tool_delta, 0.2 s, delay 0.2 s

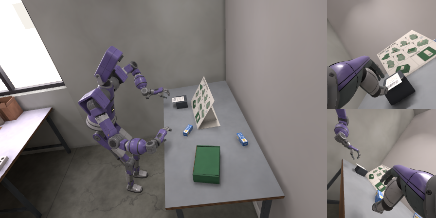R -174 1118 1224, 36 73 58, 39 -68 62, 65, tips 15 7 124, 21 87 125, 4 87 125, -12 87 122. L -158 1101 1757, 67 74 0, -74 67 0, 25, tips 15 -27 124, 21 -67 125, 4 -67 125, -12 -68 122. Base. Camera 1226, -10 58 81, 98 17 0

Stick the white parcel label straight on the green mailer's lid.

R500500500500500500501t500500500i500500500m500500500r500500500 L502505510509500500501t500499500i500500500m500500500r500500500 B500500500
